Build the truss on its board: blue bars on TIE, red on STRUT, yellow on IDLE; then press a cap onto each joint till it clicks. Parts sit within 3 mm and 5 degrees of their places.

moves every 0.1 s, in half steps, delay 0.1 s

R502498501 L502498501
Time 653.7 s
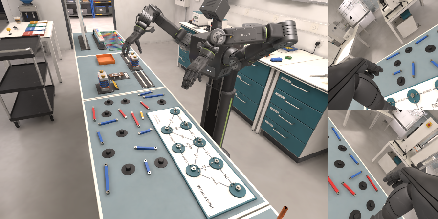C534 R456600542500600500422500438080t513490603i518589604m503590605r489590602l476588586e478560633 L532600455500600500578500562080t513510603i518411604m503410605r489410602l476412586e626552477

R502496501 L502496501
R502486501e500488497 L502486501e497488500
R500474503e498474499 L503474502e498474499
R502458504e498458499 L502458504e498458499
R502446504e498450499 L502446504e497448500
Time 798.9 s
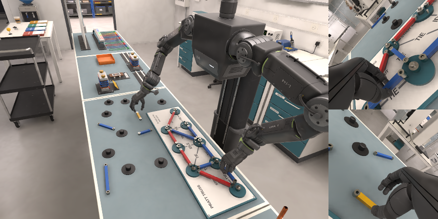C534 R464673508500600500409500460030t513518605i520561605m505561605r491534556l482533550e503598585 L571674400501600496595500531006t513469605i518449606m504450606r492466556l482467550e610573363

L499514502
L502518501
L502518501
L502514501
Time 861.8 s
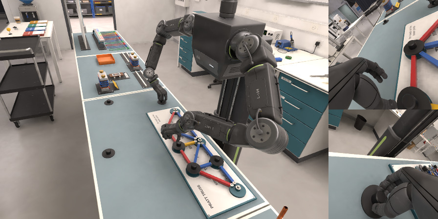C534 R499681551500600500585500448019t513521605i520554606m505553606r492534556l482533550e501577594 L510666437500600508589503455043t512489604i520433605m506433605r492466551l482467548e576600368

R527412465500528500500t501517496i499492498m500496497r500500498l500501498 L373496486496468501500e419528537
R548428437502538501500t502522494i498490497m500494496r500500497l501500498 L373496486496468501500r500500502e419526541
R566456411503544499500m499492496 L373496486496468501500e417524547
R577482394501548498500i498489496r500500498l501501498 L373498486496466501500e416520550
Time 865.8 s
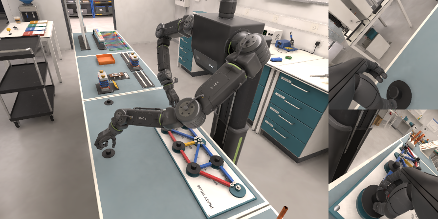C534 R519674519506600499548496412016t512524604i521554606m504551605r491535547l482535543e501581592 L437674429500600500599500515043t512489604i520433605m506433605r492467555l482467550e527607405

hold
R503498499t501509497i499494498m500496498 L504518501t500495500i500505500m500505500
Rt501500500i501500500m500499500 L504536501
Rt500499500i500501500m500501500 L504546501497500501500t500495500m500505500
Rt500499500i500502500m500502500 L504540499t500496500i500504500m500505500
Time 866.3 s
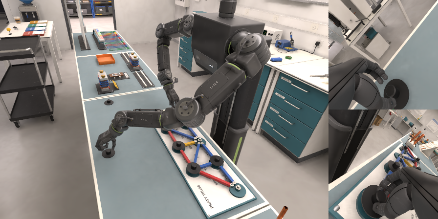C534 R519674519506600499548496412017t512523604i521554606m504552605r491535547l482535543e501581592 L437676430500600501599500515036t513486604i520436605m506436605r492467555l482467550e527607407

Rt500498500i499502500m500502500 L504524499t500496500i500504500m500505500
R503494499t500498500i500503500m500503500 L504510499500500500500t500496500m500505500
R498476499500502500500t500492500i499508500m500511500r500500502l500499502 Lt500496500i500504500m500505500
R487458502500506500500t500490500i500511500m501513500r500499503l500498503 Lt500496500i500504500m500505500
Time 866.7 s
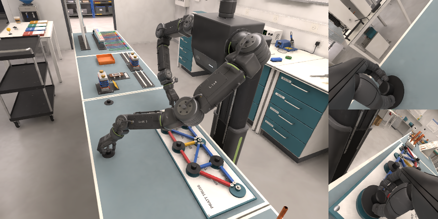C534 R519673519507600499548496412023t512521604i521557606m504555606r491535547l482535543e501580592 L437682430500600500599500515026t513481604i520441605m506443605r492467555l482467550e526608410

R454454511500520500500r500499506l501498505 Lt500496500i500504500m500505500
R417462519500532500500i500504499l500500503 L503496499t500496500i500504500m500506500
R389478526501542503500l500500503 L503476499t500501500i500504500m500501499
R379490529501546503500r500500502 L505452498i500504500
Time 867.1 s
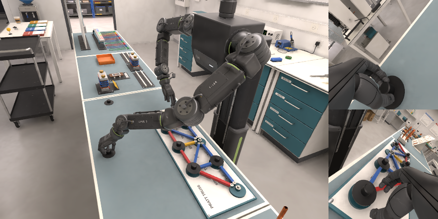C534 R510666521507600498537496407043t512512604i521567605m505567606r491534553l482533548e502574595 L437681430500600500599500515019t513478605i520446605m506447606r492467555l482467550e526608411

R380498527501548503500r500500502l501499502 L520424492i500504500e519486437
R384498526501548503500l501500501 L544412484t500495499i499500500m500502499
R389498526501548503500 L580428472502500501500t501487497i499502499m499505499r500499499l500500499
R391498525503548503500r500500501l500500501 L612456462t502481495i499506498m499508498r500500497l500500498
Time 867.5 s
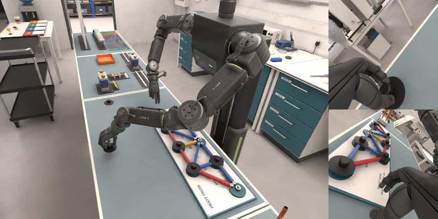C534 R489666526505600497509497400043t512511604i520567605m505567606r491534555l482533549e503569597 L441669428500600499599501515020t513480605i520447605m506447605r492467555l482467550e529607401

R393498525503548503500 L631482456t502481494i499509497m499509496l501500498
R396498524503548503500 L636494453m500510496r500500498l501500498
R395500526501548503500 L636500453t501483495r500500498l501500498e609492422
R395500526501548503500 L636502453i498509497r500500498e609482427
